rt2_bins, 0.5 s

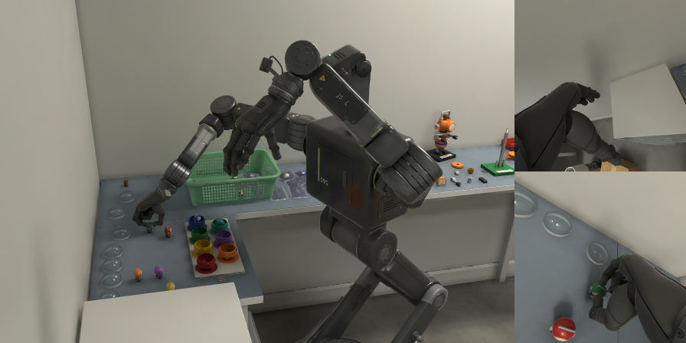R 477 -470 21, 0 0 -100, 82 -57 0, 8, tips 18 30 106, 18 62 108, 7 44 69, -10 40 61, -21 40 56. L 484 197 517, 0 0 -100, -100 0 0, 96, tips 15 12 123, 21 -106 124, 4 -106 125, -13 -107 122, -28 -104 102. Base. Camera 1013 1034 952, -49 -76 -42, -84 54 0

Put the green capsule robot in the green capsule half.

0 127 129 139 128 128 128 245 128 128 128 128 128 128 128 128 126 128 129 127 128 128 127 128 128 128 128 128 128 0 128 128 128 128 128 128 128 128 128 128 128 128 128 128 128 128 128 128
